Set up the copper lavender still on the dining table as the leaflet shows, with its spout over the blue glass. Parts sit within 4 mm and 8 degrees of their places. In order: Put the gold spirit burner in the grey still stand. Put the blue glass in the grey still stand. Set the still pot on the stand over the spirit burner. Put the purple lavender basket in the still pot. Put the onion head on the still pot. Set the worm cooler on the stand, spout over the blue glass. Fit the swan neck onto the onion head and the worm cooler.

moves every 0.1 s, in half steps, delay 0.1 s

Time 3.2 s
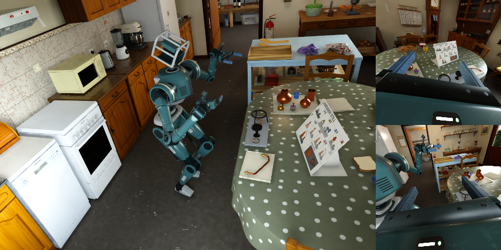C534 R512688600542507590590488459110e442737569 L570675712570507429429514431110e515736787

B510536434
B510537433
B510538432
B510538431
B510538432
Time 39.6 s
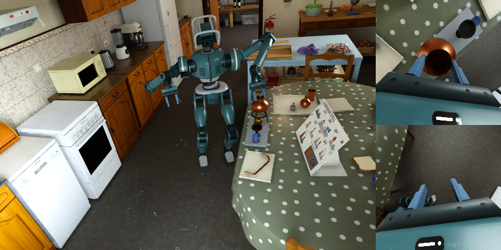C534 R442722652511593464404500471060e393712717 L598733651510595469405500468059e629651726

hold
hold
hold
hold
hold
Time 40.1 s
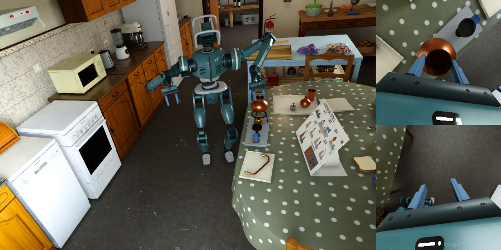C534 R442723653510593464404500472060e394712721 L598733652510595469405500469059e630651726

hold
L497510505
L496526509
L496536509
L496536507502500499500e504518484
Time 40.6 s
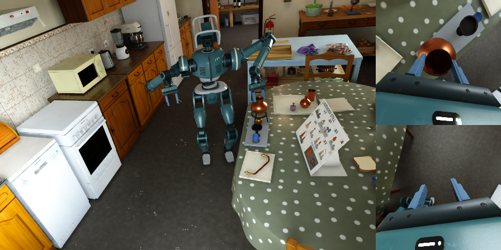C534 R442723654510593464404500472060e394712721 L598737653510595469405500469059e630651726

L497532505e508524485
L499528502e508524490
L500522500e504516491
L500514500e500510494
L500508500500500500500
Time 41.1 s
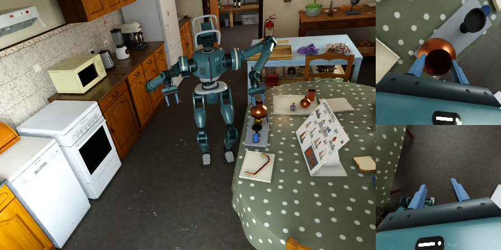C534 R442723654510593464404500472060e394712721 L597745653510595470405501469059e631656722

hold
hold
hold
L500504500500500500519
hold
hold
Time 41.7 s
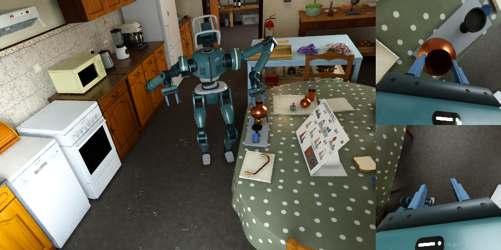C534 R442723654510593464404500472060e394712721 L597746653510595469405500469064e631657722

L500500500
hold
hold
L500484500
L502458501
L519444509500496500462
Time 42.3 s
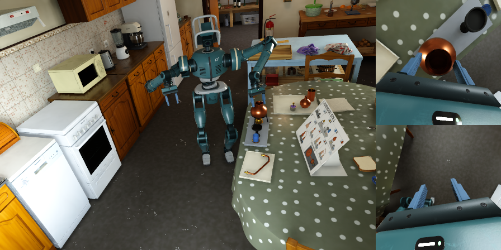C534 R442723654510593464404500472060e394712721 L597745653510595470405500469078e631656723

L551444521499490498500
L577454531499488498500
L589470538500488500500
L594484538500486500500e552544577
L596492538502486499500e549558572
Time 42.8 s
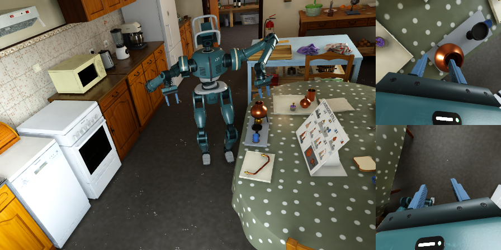C534 R442723654511593464404500472060e394712721 L612732660513594470408500462048e640657739

L598498539501486498500e543566571
L598504539499486498500e538580570
L589510536499488498500
L570514528501490498500e520574542
L556514522502492499500e507528531
